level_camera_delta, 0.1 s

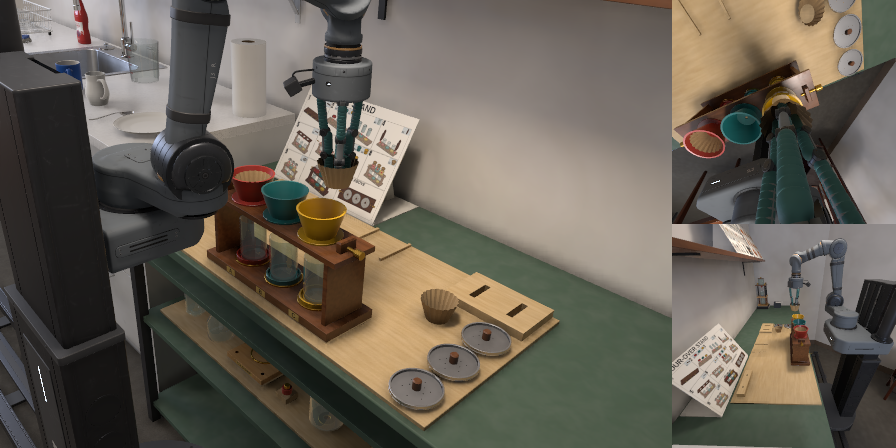R 24 410 1010, 1 100 0, 90 -1 -45, 24. Base. Camera 1500, 2 46 89, 100 -5 0

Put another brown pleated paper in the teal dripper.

R454504531500500502501 B500500500
